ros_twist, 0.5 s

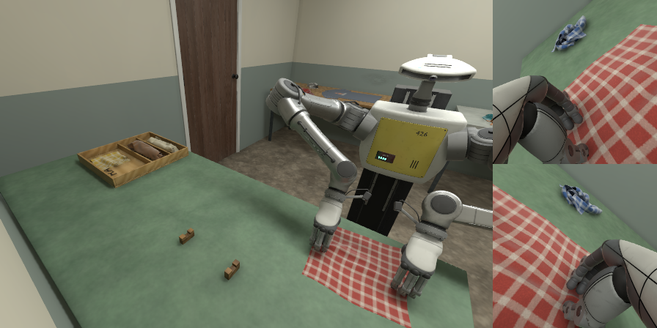R 592 -131 835, 3 -1 -100, 100 1 3, 18, tips 17 38 132, 25 71 134, 6 73 135, -11 70 131. L 595 82 836, 2 0 -100, -100 7 -2, 30, tips 15 -29 133, 25 -75 135, 6 -75 135, -11 -74 131. Base. Camera 1156 -73 1410, -73 -48 -50, -56 82 3

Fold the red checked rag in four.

right_twist: {linear: {x: 0.000, y: 0.000, z: 0.000}, angular: {x: 0.00, y: 0.00, z: 0.00}}
right_gripper: {position: 0.001}
right_thumb: {thumb_x: 0.004, thumb_y: 0.032, thumb_z: -0.008}
right_index: {index_x: -0.003, index_y: -0.019, index_z: -0.003}
right_middle: {middle_x: 0.000, middle_y: -0.011, middle_z: -0.001}
right_ring: {ring_x: 0.000, ring_y: 0.000, ring_z: 0.000}
left_twist: {linear: {x: 0.000, y: 0.000, z: 0.000}, angular: {x: 0.00, y: 0.00, z: 0.00}}
left_gripper: {position: 0.000}
left_thumb: {thumb_x: 0.005, thumb_y: -0.052, thumb_z: -0.016}
left_index: {index_x: -0.002, index_y: 0.033, index_z: -0.008}
left_middle: {middle_x: 0.000, middle_y: 0.023, middle_z: -0.006}
left_ring: {ring_x: 0.000, ring_y: 0.011, ring_z: 0.000}
cmd_vel: {linear: {x: 0.000, y: 0.000}, angular: {z: 0.000}}
